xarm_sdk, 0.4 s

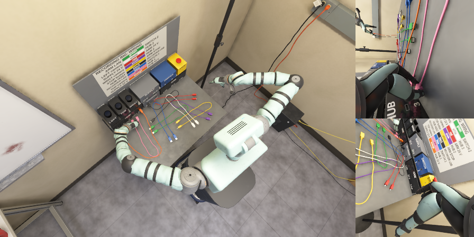R 431 -331 200, 15 -21 -97, 82 57 0, 61, tips 13 -11 103, 13 89 104, 5 37 63. L 604 268 12, 56 -10 -82, 18 98 0, 6, tips 13 -26 105, 13 -52 106, 6 -37 62. Base. Camera 108 336 1304, 24 -25 -94, -61 -79 6
right.set_servo_cartesian([430.9, -331.4, 199.9, 180.0, 14.9, 124.7])
right.set_gripper_position(642)
right.move_thumb(12.7, -10.6, 103.2)
right.move_index(13.2, 88.9, 103.9)
right.move_middle(4.9, 36.8, 62.6)
left.set_servo_cartesian([603.9, 268.2, 12.3, 179.9, 35.0, 169.7])
left.set_gripper_position(66)
left.move_thumb(12.6, -25.5, 105.0)
left.move_index(12.7, -51.8, 106.5)
left.move_middle(5.6, -37.0, 61.9)
base.move(0.0, 0.0, 0.0)

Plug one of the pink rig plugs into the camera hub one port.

right.set_servo_cartesian([431.4, -331.1, 199.8, 179.9, 14.9, 124.7])
right.set_gripper_position(638)
right.move_thumb(12.6, -10.3, 103.3)
right.move_index(13.4, 89.0, 104.2)
right.move_middle(4.9, 36.8, 62.5)
left.set_servo_cartesian([604.6, 268.6, 14.5, 179.9, 35.0, 169.6])
left.set_gripper_position(0)
left.move_thumb(14.8, -43.4, 99.1)
left.move_index(16.2, -33.4, 98.7)
left.move_middle(5.6, -37.0, 57.8)
base.move(0.1, 0.1, 0.0)
